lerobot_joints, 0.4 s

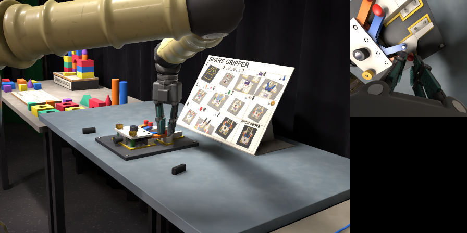R joints 108 53 63 121 -87 -74 31, 627 -220 69, -1 0 -100, 55 -83 -1, 19. Torso joints 616. Base. Camera -122 -1125 408, 63 73 -25, 76 -65 2
{"j1.pos": 107.8, "j2.pos": 53.4, "j3.pos": 63.1, "j4.pos": 120.5, "j5.pos": -86.5, "j6.pos": -74.3, "j7.pos": 30.5, "grip.pos": 17, "t1.pos": 616.3, "forward.pos": 0.0, "left.pos": 0.0, "turn_left.pos": 0.0}

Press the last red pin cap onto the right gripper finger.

{"j1.pos": 110.4, "j2.pos": 48.4, "j3.pos": 64.8, "j4.pos": 116.5, "j5.pos": -81.3, "j6.pos": -76.1, "j7.pos": 44.0, "grip.pos": 17, "t1.pos": 613.2, "forward.pos": 0.1, "left.pos": 0.0, "turn_left.pos": 0.0}
